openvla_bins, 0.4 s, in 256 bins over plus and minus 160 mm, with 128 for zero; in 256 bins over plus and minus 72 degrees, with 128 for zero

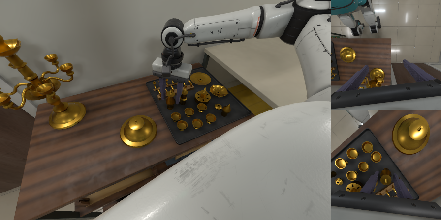R 23 -50 568, 0 62 78, -93 -29 23, 54. L -422 10 187, 0 62 78, -85 42 -33, 128. Base. Head -32 52. Camera 476, 0 -62 -78

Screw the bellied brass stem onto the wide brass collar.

128 136 138 128 128 128 107 128 128 128 128 128 128 255 128 128 128 128 128
